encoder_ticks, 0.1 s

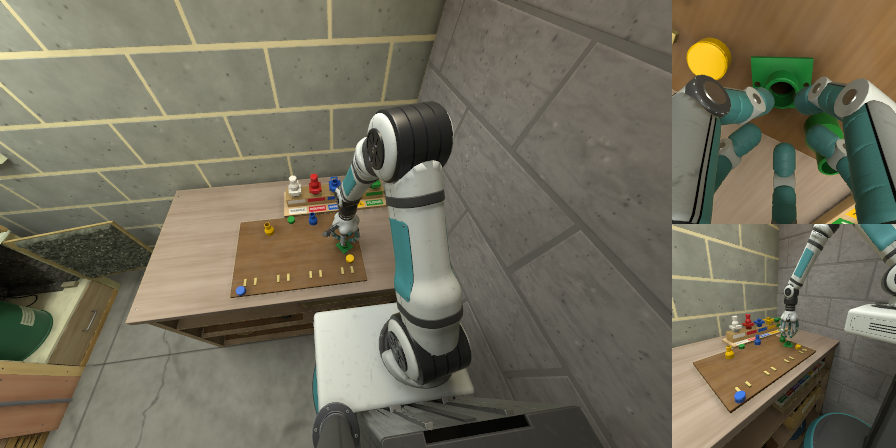R joints -10 34 118 0 27 30, 507 80 87, 0 0 -100, 94 -34 0, 35, tips 0 -25 147, 24 -8 147, 15 21 146, -15 21 147, -24 -8 147. Torso joints 760. Base. Head -7 54. Camera 14 179 876, 58 -7 -81, -12 -99 0
1934,2433,3396,2046,2361,2392,35,0,-25,147,24,-8,147,15,21,146,-15,21,147,-24,-8,147,760,0,0,2048,1970,2666

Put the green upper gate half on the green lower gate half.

1931,2438,3402,2047,2350,2407,34,0,-25,147,24,-8,147,15,21,146,-15,21,147,-24,-8,147,760,0,0,2048,1970,2666
